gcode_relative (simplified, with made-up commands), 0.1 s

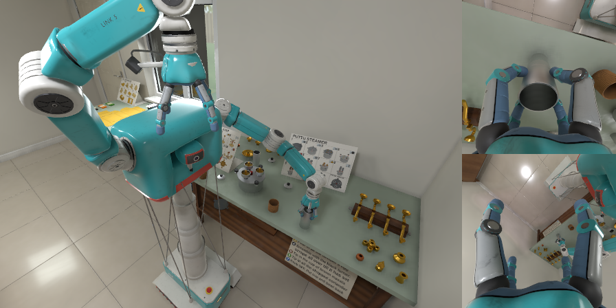R 366 -209 787, 0 0 -100, 0 100 0, 126, tips 0 -73 123, 72 0 123, 0 72 123, -72 0 123. L 548 350 103, 0 0 -100, -53 -85 0, 47, tips 0 31 123, 32 0 123, 0 -30 122, -29 0 123. Base. Camera 694 -490 970, -51 66 -55, 79 61 0

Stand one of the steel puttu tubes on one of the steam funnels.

T2 G91 G1 X0.2 Y0.0 Z14.4 A0.0 B0.0 C0.0 S30.0
T2 M100 (thumb) 0.0 -5.7 -4.2
T2 M100 (index) -7.4 0.0 -6.8
T2 M100 (middle) 0.0 7.7 -6.5
T2 M100 (ring) 7.4 0.0 -6.9
